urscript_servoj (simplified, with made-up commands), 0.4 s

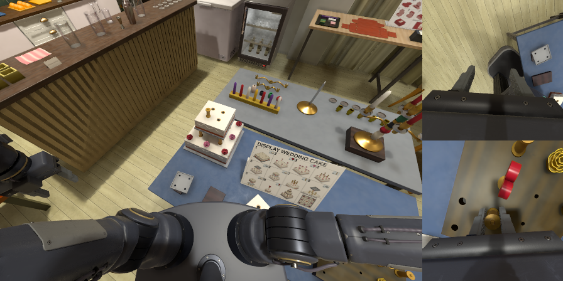R joints 102 38 9 112 42 -4 -44, 22 -599 35, -2 -24 -97, -100 9 0, 24. L joints 65 -20 12 114 -8 69 -16, 195 440 379, 0 0 -100, 57 -82 0, 66. Torso joints 578. Base. Head -1 56. Camera 41 -3 827, 56 -1 -83, -3 -100 0
right: servoj([1.7783, 0.6589, 0.1492, 1.9473, 0.7270, -0.0734, -0.7654])
right: rq_move(198)
left: servoj([1.1300, -0.3467, 0.2084, 1.9879, -0.1467, 1.2100, -0.2812])
left: rq_move(102)
set_torso([0.578])
set_base([0.000, 0.000, 0.0000])
set_head([-0.0262, 0.9766])

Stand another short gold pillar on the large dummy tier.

right: servoj([1.5282, 0.4670, -0.1043, 2.0334, 0.7668, 0.0653, -0.7038])
right: rq_move(209)
set_base([0.000, 0.000, -0.0001])
